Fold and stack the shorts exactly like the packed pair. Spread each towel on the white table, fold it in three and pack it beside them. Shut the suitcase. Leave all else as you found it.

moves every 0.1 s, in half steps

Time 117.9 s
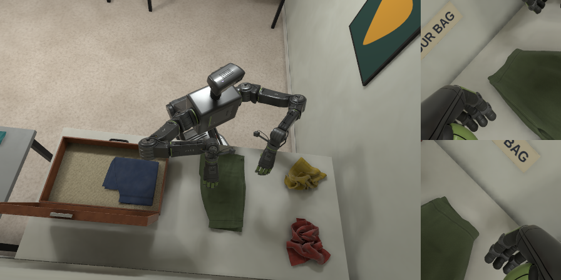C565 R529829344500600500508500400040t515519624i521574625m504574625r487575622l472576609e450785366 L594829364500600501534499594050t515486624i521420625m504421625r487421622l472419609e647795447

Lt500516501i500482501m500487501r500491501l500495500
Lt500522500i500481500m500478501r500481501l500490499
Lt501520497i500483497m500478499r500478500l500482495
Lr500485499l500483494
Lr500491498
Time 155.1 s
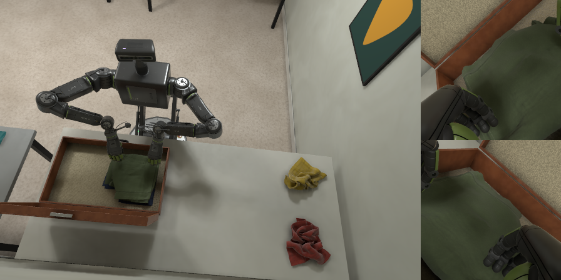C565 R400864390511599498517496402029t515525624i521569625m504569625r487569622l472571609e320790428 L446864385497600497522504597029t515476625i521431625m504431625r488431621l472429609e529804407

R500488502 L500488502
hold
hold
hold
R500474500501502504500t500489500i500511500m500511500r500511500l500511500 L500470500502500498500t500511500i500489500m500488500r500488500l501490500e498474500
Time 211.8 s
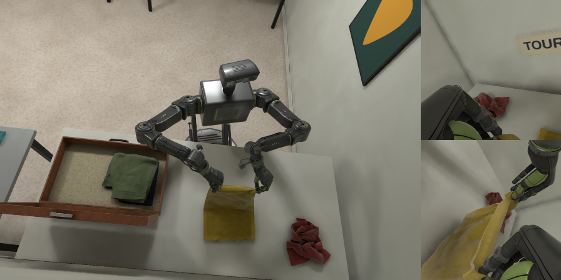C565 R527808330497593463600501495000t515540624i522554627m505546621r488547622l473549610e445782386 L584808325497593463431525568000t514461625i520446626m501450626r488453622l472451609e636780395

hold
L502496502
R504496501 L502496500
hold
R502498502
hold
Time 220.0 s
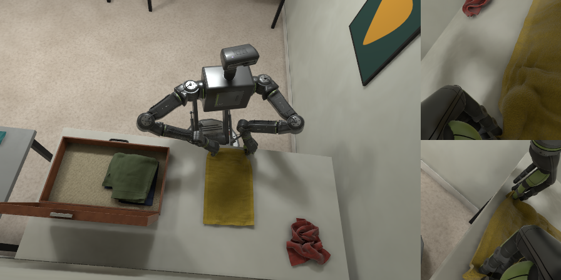C565 R534877407500600500600500498000t515541624i522555627m505547621r488547622l473549610e439807414 L591877404500600500429500571000t514461625i520446626m501450626r488453622l472451609e643802417

R500494502500504500500 L512482500500496500500
R500494502500504500500 L512482500
L512482500500496500500
R498496502500502500500 L510484503
L508490501500498500500
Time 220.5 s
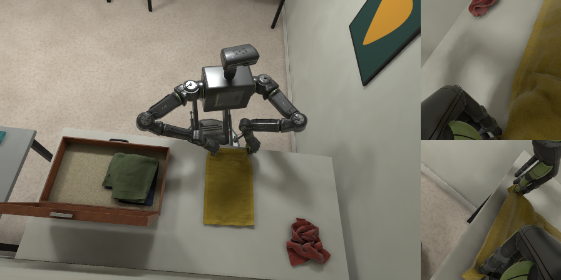C565 R534876407500600500600500495000t515541624i522555627m505547621r488547622l473549610e438807415 L593873404500600500427500569000t514461625i520446626m501450626r488453622l472451609e646800419

hold
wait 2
Rt504528486i497477491m500502501r500502500l499502500 Lt505467484i499519492m503509495r500497500l499498501
Rt502510495i499496498m500512503r500507500l498511501 Lt502487494i500503498m502496499r499490501l498491502
Rt501486501i499513499m499524504r498527502l499524501 Lt500512499i500486500m502482499r499480501l498480501
Rt501477501i500519498m500519503r499526500l501524500 Lt500522500i499482500m501479500r500478500l501477500
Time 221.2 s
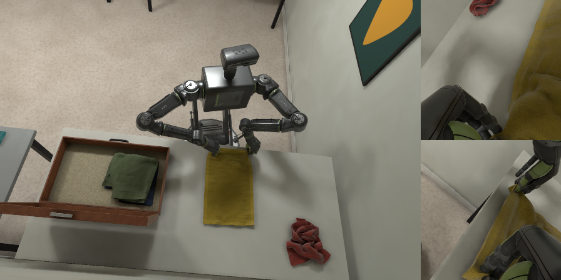C565 R534876407500600500600500495003t514541623i522559627m504559624r487558623l471561611e438807415 L594872404500600500427500568003t515462624i521443626m503443626r487443623l470441611e646799419

Rt501473501i499519497m500514501r501519499 Lt500524500i500480498m502484499
Rt500486500i500510499m500508500r501506498l501506498 Lt500513500i500489499m501490500r501491499l502491499
Rt500497500l500502499 Lt500503500r500495499l501496499
Ri500499501 Lt500499500r500497500
Li500501500
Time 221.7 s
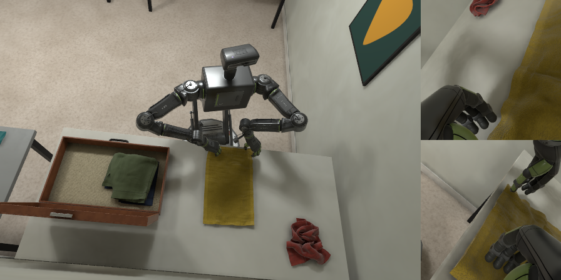C565 R534877407500600500600500495042t515518624i521576625m504575625r487575621l472577609e438807415 L594872404500600500427500568043t515482624i521424625m504425626r487425622l473423609e646799419

Ll500499500
hold
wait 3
R498484500500504500500 L502490502
R490462499500508500500 L506476499500502500500
R481442494500512500500 L506464499500506500500
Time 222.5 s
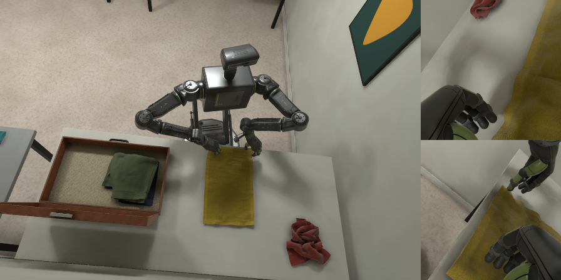C565 R532871407500600500600500491042t515519624i521575626m504575625r487575621l472577609e436806417 L594869403500600500428500569042t515482624i521425625m504425626r487425622l472422609e647798420

R476432487500518502500 L500456500500510500500
R479434483500522502500 L496450499500512500500e510460513
R487442482500524500500 L496450497500512500500
R494448483500526500500 L496452497500514500500
R498450482498530500500 L500454500500516500500
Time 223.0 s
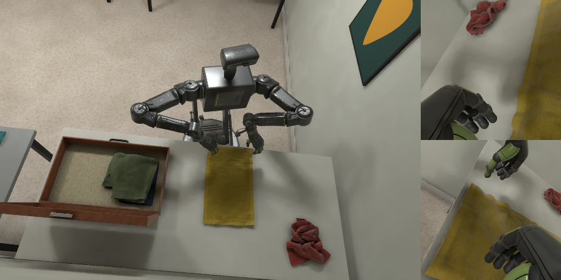C565 R528855402500600500595500469042t515519624i521575626m504575625r487575621l472577609e431801424 L593857402500600500437500577042t515482624i521425625m504425626r487425622l472422609e650789424

R500452484498532500500 L502456502500518500500
R502454484500532500500e506476497 L502458500500520500500
R502454484500532500500e507472495 L500458500500520500500
R500454484500532502500 L500458500500522502500
R500458486500534502500 L502460502500522502500
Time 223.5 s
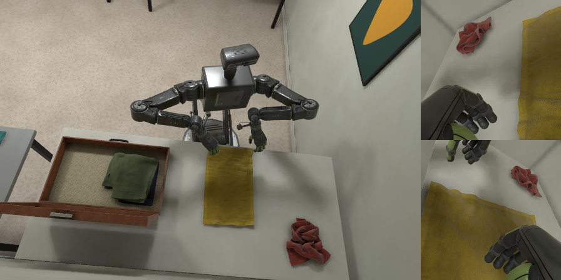C565 R527843397500600500581500441042t515519624i521575626m504575625r487575621l472577609e432795423 L593845402500600500453500588042t515482624i521425625m504425626r487425622l472422609e655783430

R502460488498534500500 L502460502498520500500
R503462490498532500500 L502462502498520500500
R500466488500532500500 L502464502500522500500
R502470488500532500500 L502468502500520500500
R505474491500532500500 L502472500500520500500e520490528
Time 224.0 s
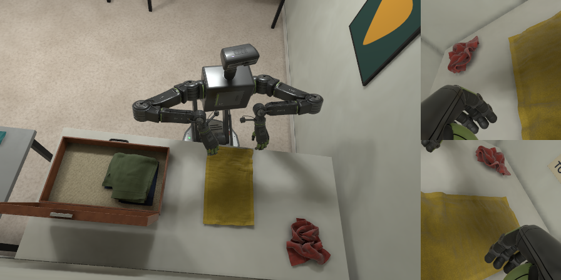C565 R528834393500600500559500419042t515519624i521575626m504575625r487575621l472577609e436789420 L593836402500600500471500596042t515482624i521425625m504425626r487425622l472422609e661780438

R503478494500530500500 L504476499500520500500
R503482496500528500500e522472487 L504478501500518500500
R503486496498526500500 L502480502500516502500
R503490496498526502500 L504484501500516502500
R506492499500524500500 L504488501500514500500
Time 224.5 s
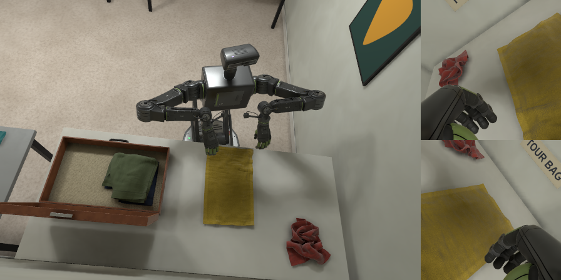C565 R529831391500600500536500407042t515519624i521575626m504575625r487575621l472577609e442782416 L595831402500600500487500599042t515482624i521425625m504425626r487425622l472422609e666780444

R506494499500522500500 L502492502500514500500
R502496500500516500500 L502494502500510500500
hold
hold
hold
hold
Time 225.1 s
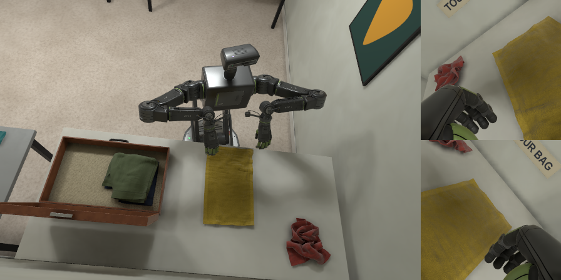C565 R529830391500600500527500404042t515519624i521575626m504575625r487575621l472577609e446780414 L595830401500600500493500600042t515482624i521425625m504425626r487425622l472422609e668781446

hold
R501500504 L499500504
hold
L498498502
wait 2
B499501499
B497508489
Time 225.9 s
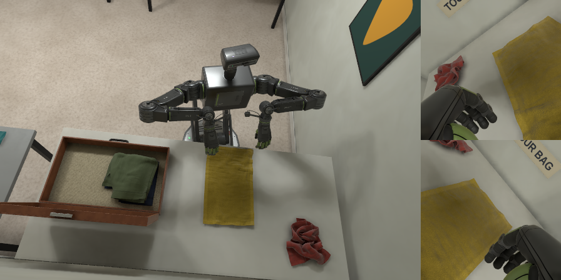C565 R529831391500600500528500404042t515519624i521575626m504575625r487575621l472577609e446780414 L595831402500600500493500600042t515482624i521425625m504425626r487425622l472422609e668781446

B492520473
B487532455
B484541445
B484544442
B485540447
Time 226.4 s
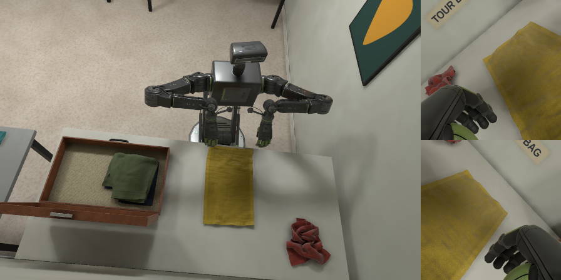C565 R531830406500600500512500401042t515519624i521575626m504575625r487575621l472577609e452779440 L597830405500600500509500600042t515482624i521425625m504425626r487425622l472422609e676781436

B488530459
B494516477
hold
hold
hold
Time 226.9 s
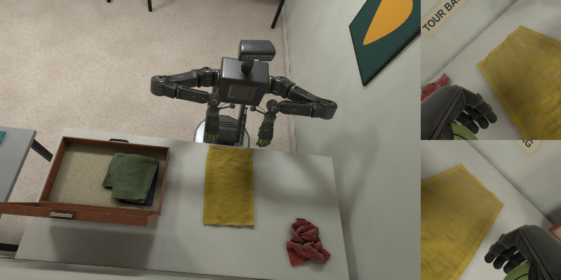C565 R531831411500600500503500400042t515519624i521575626m504575625r487575621l472577609e455780454 L597831405500600500517500598042t515482624i521425625m504425626r487425622l472422609e678780430

hold
hold
hold
hold
hold
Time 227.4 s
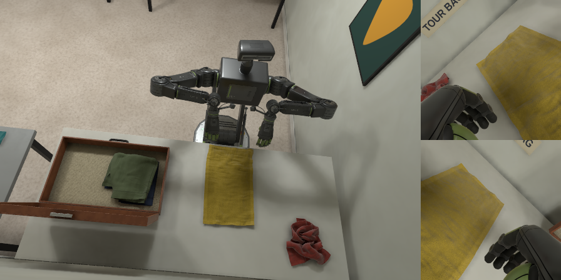C565 R532831411500600500503500400042t515519624i521575626m504575625r487575621l472577609e455780453 L597831405500600500517500598042t515482624i521425625m504425626r487425622l472422609e679781430

hold
hold
R503516504t500503500i500497500m500499500r500498500l500498500 L500516502t500497500i500501500m500501500r500502500l500502500
R506536503t500508499i500495499m500498500 L500536502t500491499i500504499m500503499
R508550503t500503500i500498500m500499500 L500550502t500497500i500502500m500502500
